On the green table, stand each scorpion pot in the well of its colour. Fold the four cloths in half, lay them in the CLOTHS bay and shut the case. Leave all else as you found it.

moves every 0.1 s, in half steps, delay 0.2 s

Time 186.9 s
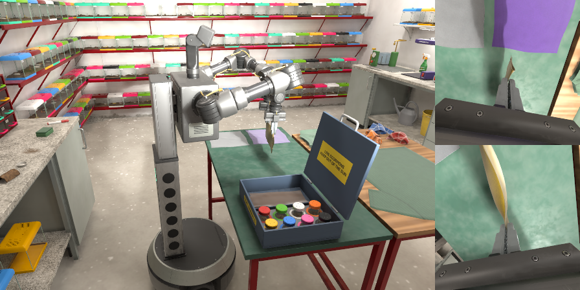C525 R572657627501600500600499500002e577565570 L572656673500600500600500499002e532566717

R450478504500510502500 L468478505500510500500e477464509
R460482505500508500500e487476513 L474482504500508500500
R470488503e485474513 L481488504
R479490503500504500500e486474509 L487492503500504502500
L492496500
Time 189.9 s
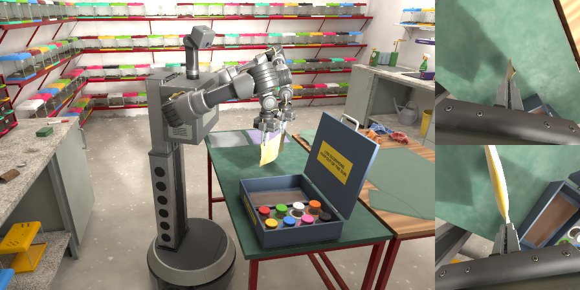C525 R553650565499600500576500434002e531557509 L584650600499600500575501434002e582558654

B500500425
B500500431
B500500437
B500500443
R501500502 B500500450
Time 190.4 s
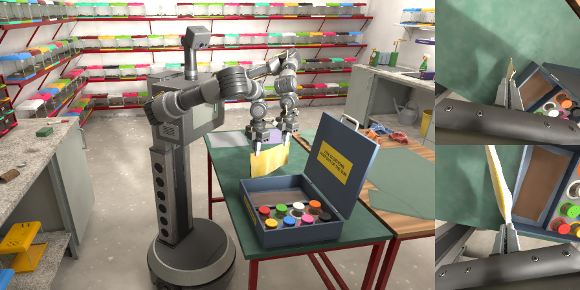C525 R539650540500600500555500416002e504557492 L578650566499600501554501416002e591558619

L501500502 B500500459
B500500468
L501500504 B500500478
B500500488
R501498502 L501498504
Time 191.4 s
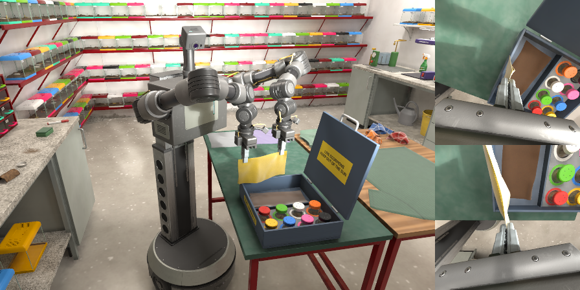C525 R528650528499600500540500408002e488557487 L570650546500600500540501408002e592558599

hold
hold
hold
hold
hold
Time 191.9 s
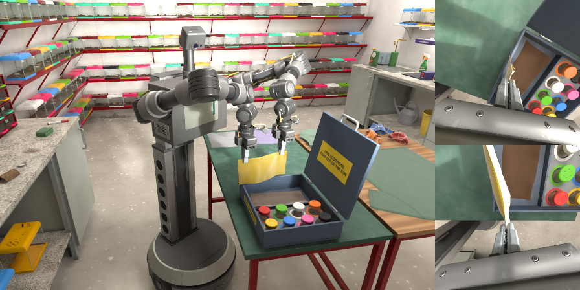C525 R528650528499600500540500408002e488557487 L570650546500600500540501408002e592558599

hold
hold
hold
hold
hold
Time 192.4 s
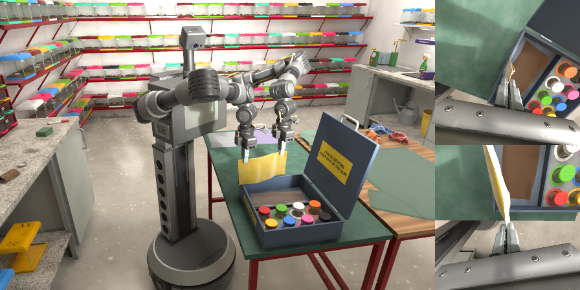C525 R528650528499600500540500408002e488557487 L570650546500600500540501408002e592558599

hold
R503500497500502500500 L503500495500502500500
R506500491 L509500488
R512500484500504500500 L516500477500504500500
R517500479500506500500 L520500468500506500500
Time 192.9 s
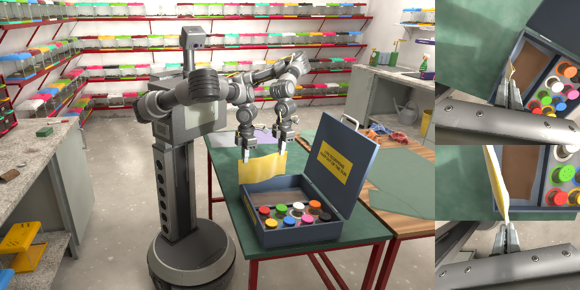C525 R528650527499600500539500408002e488558487 L571650545499600500539501408002e592558599

R523498475500508500500 L527498457500510500500
R526498469500510500500 L532498452500510500500
R527498465500512500500 L535500447499512498500
R529500466499512498500 L536500445499512498500
R529498466499510498500 L536500443499512498500
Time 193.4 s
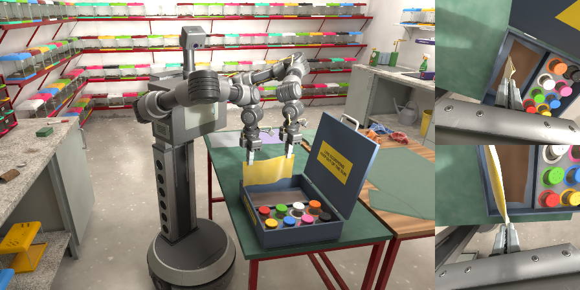C525 R534650520499600500533501405002e488559486 L578650535499600501532501405002e589560592

R531498466500510500500 L536498445500512500500
R531498464500512500500 L536498443498512500500
R532502462500512500500 L538500443498512500500
R532508460499512498500 L535510449499510498500
R530518460498510500500e511514505 L528518453500508498500
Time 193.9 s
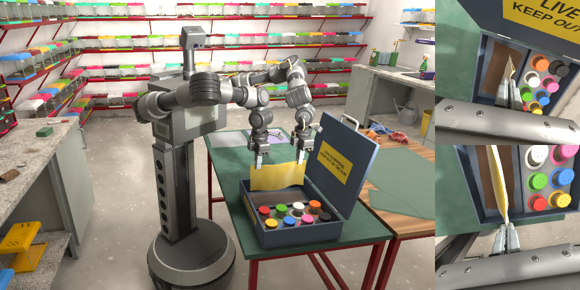C525 R542650512500600500523500403002e489561486 L587649521499600500522500402002e582562581

R520530468500508500500e512518503 L519530465
R511538482 L509540480
R504542493 L504544493498502500500
R500538500 L500538498
R500534502 L500534502
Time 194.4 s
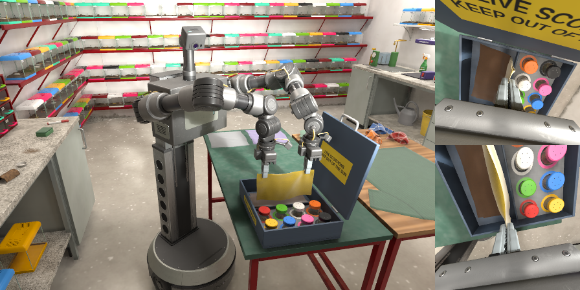C525 R546657505500600500518501402002e491566486 L592657513500600500518500402002e578569572

R499532506 L497530503
R498528508 L498528508
R497528512 L497526512
R496524516 L496526516
R498522518 L496522517
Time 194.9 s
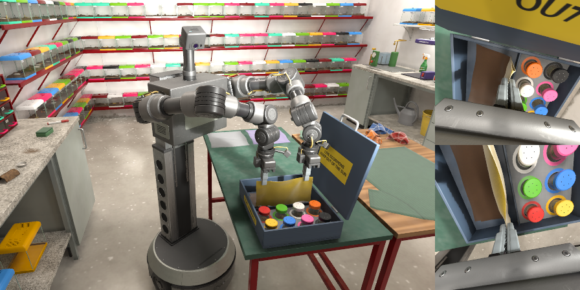C525 R546665506500600500518500402002e493572485 L591665515500600500518500402002e580574573

R498522518 L498522518
R496522517 L498520518
R495520519 L495522519
R495520519 L495520521
R497520520 L497520520
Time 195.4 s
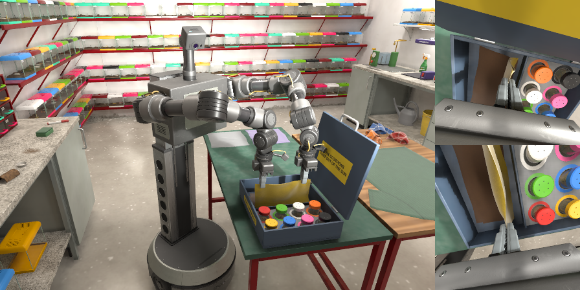C525 R545671511500600500518500402002e495576486 L590671519500600500518500402002e584576576

R497520520 L497520520
R497520522 L495522519
R495520519 L495520519
R495520519e508508508 L495520519
R495520519 L497518520
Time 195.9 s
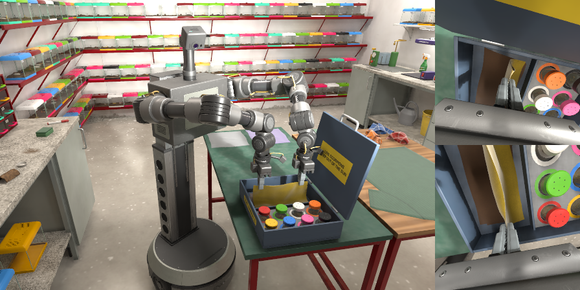C525 R544676516500600500518500402002e497580487 L590676524500600500518500402002e587579580

R495520519 L495520519
R496520517 L496520517
R498520516 L496520517
R496520516 L498518516
R496518516 L498518516
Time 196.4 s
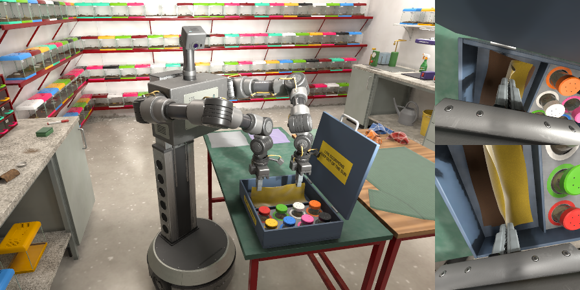C525 R543681520500600500518500402002e499583489 L589681529500600500518500402002e590581583

R496516516 L498518516
R496518516 L496518517
R496518516 L496518516
R498518516 L496518516
R498518516 L496518516
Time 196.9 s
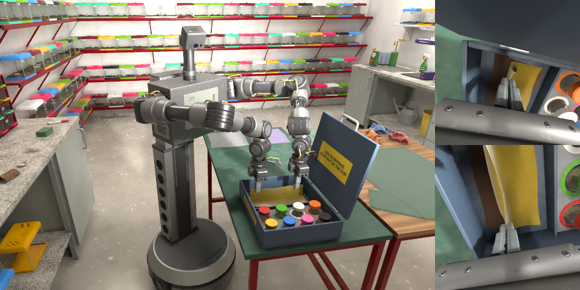C525 R542686524500600500518500402002e501586491 L588686533500600500518500402002e592584585

R497516514 L497516514
R497516512 L499516512
R498514510 L498516510
R498514510 L498514510
R498514510 L498514508
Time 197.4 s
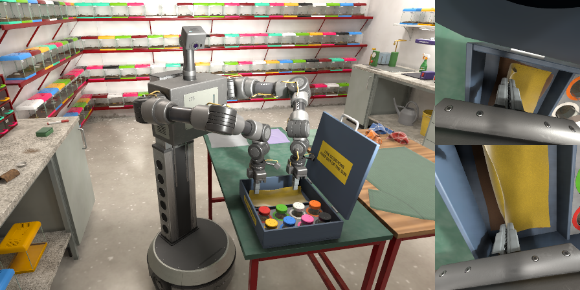C525 R542690527500600500518500402002e502590493 L587690536500600500518500402002e594586587

R498514508 L500512508
hold
L500502502
hold
hold
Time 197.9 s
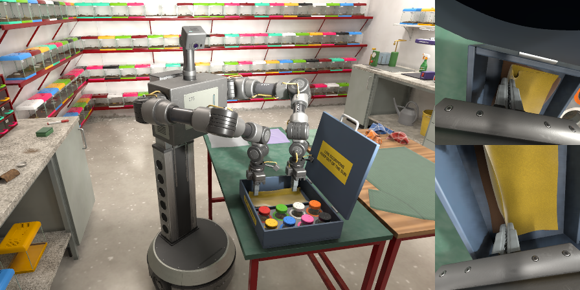C525 R542692529500600500518500402002e503592493 L587693537500600500518500402002e594588588

hold
hold
R500500500500500500514 L500500500500500500514
hold
hold
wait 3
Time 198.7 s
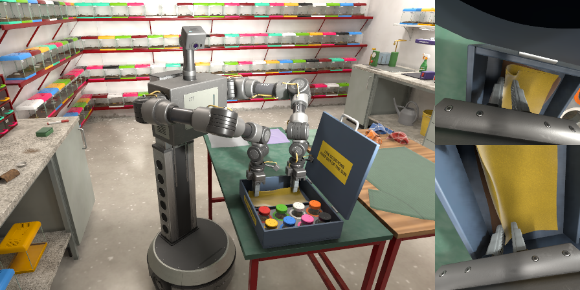C525 R542693529500600500518500402016e503592493 L587693537500600500518500402016e594588588

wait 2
R500500502
R499500504 L499500504
R498500508 L498500508
R498498510 L498498510
R497498512 L497498512
R499500512 L497498512
R499500514 L499500512
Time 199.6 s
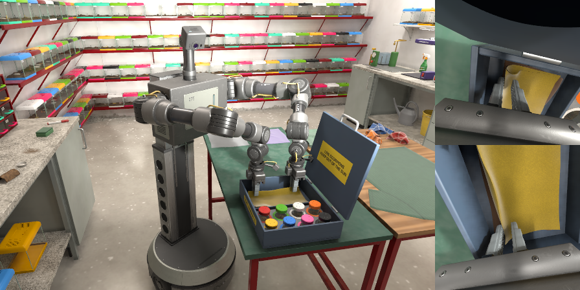C525 R541692530500600500518500402016e503592494 L587693539500600500518500402016e595587589

R497500512 L497500512
R498498510 L498500510
R499496506 L499494506
R500490502 L500488502
R498480500e500478502 L500480500
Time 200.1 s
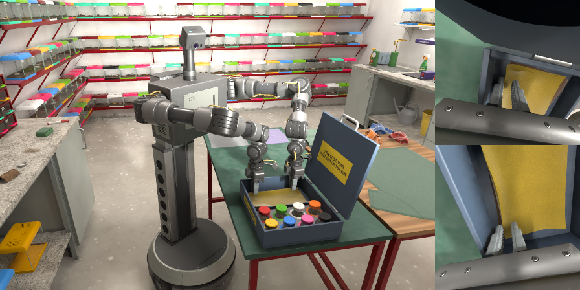C525 R541692533500600500518500402016e504592495 L586692541500600500518500402016e596587591

R498470500 L500472500
R500458500 L500460500
R500450500 L500450500
R501438496 L499436496
R500430490 L500430492
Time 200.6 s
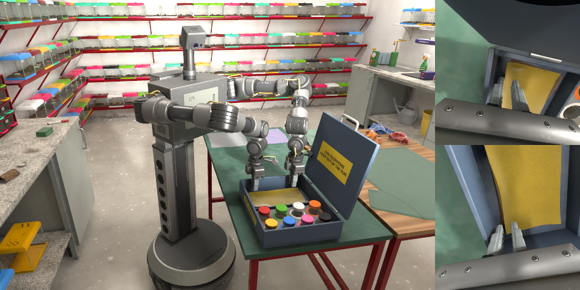C525 R541685533500600500518500402016e503585495 L587686541500600500518500402016e596581593

R500428490 L501428488
R501430488500500500530 L501430488502500500530
R502440490e486452499 L501438488
R503450488 L502450490
R502464490 L502464490
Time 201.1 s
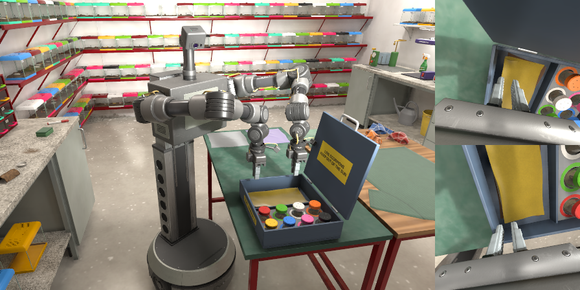C525 R541668531500600500518500402020e499573493 L587668539500600500518500402016e594570594

R502474490 L502474490e489478495
R500486492 L500486492
hold
L500500500
hold
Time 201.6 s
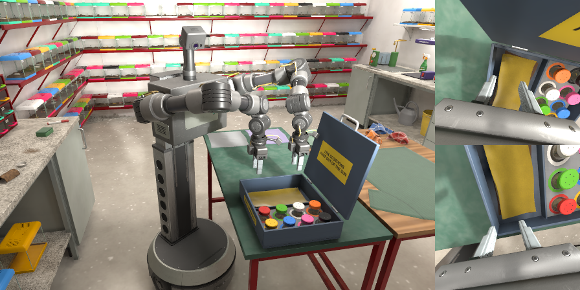C525 R542661529500600500518500402046e497569492 L587661537500600500518500402046e592566593

hold
hold
R491500502 L492500500
R482500506500502500500 L483500502500502500500
R469500509500504500500 L470500505
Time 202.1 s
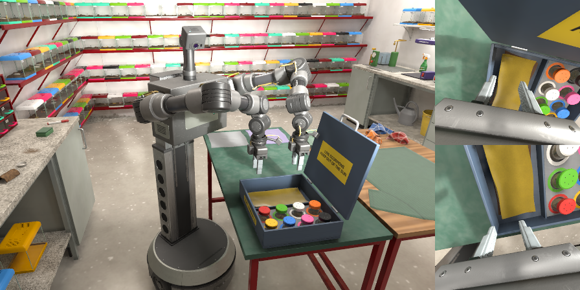C525 R542661529500600500518500402046e497569492 L587661537500600500518500402046e592566593

R460502513500504500500 L461500507500504500500
R453502515500506500500 L455502508500506500500
R453502515 L455502506500506500500
R462500511500504500500 L464502504
R473500508 L477500503500502500500
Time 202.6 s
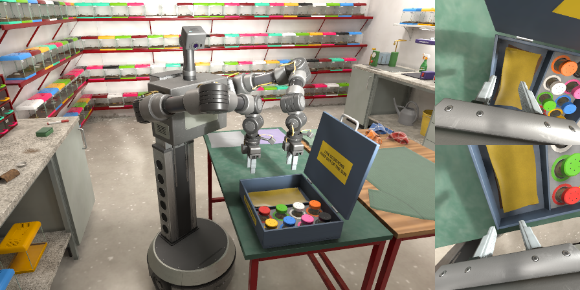C525 R533662531500600500514500401046e495569489 L579662538500600500514500401046e591565592

R486500505500502502500 L489500503
hold
R500500500
L500500500
hold
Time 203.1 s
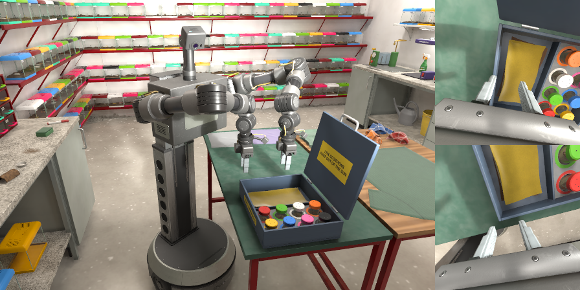C525 R528662533500600500513500401046e494569488 L575662539500600500513500401046e591565592

hold
hold
B500500503
B500500509
B500500516
B500500523
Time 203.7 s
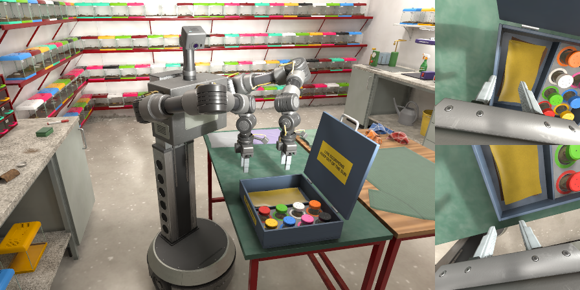C525 R528662533500600500513500401046e495569488 L575662539500600500514500401046e591565593

R501500502 B500500530
B500500537
B500500543
L500500502 B500500549
B500500554
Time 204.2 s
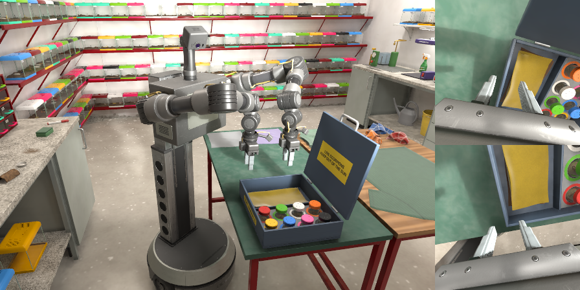C525 R535662541500600500524500403046e508569494 L581662552500600500524500403046e592565609

R500500502 B500500559
L501498502 B500500563
B500500568
L500498502 B500500573
R500498502 B500500577
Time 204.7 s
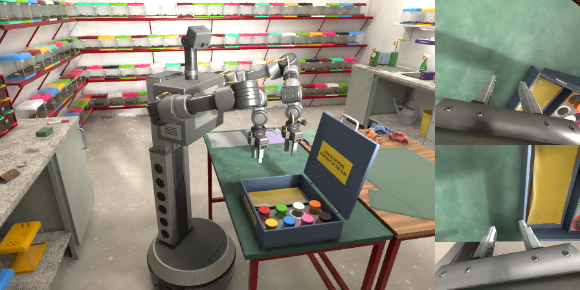C525 R547662559500600500543500410046e531569508 L589662579500600500544500410046e587565638

L500500502 B500500580
L500500502 B500500583
B500500585
B500500586
B500500588
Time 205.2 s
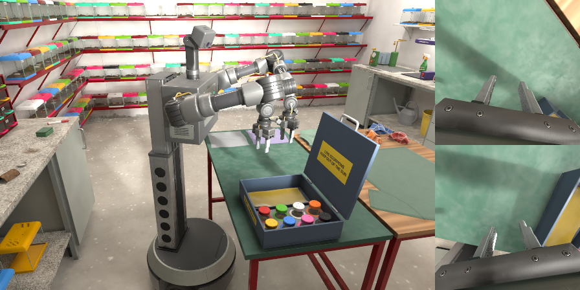C525 R556662587500600500567500426046e555569534 L590662619500600500567500426046e571565675

B500500588
B500500589
B500500589
B500500586
B500500584
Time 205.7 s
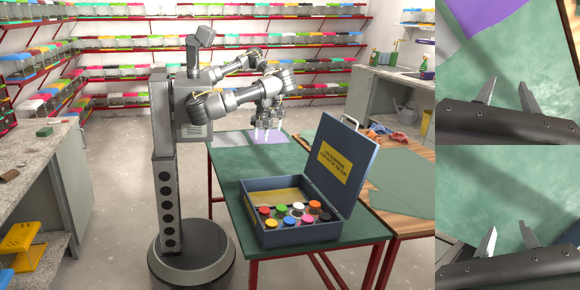C525 R556662619500600500587500451046e572569569 L578662660500600500587500451046e543565708

B500500582
B500500580
B500500577
B500500574
B500500570
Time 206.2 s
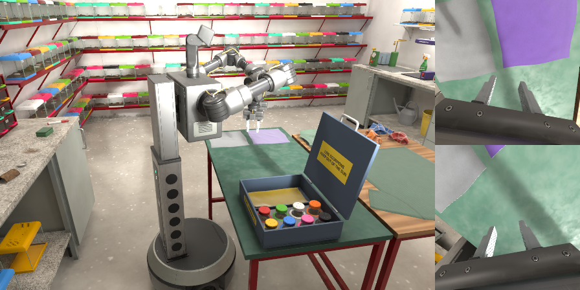C525 R546662648500600500598500479046e577569605 L556662694500600500598500480046e508565729

B500500566
B500500561
L500500498 B500500555
B500500549
B500500543
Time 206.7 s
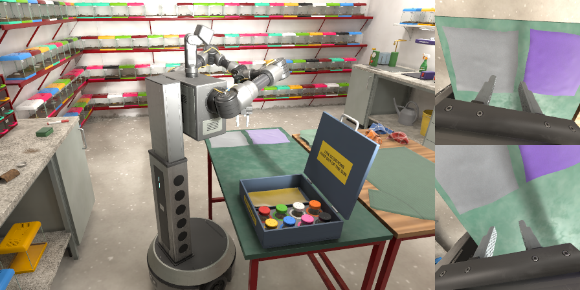C525 R533662669500600500600500503046e574569633 L531662716500600500600500504046e477565737

B500500537
R502500499 B500500531
L502498499 B500500525
B500500518
B500500511
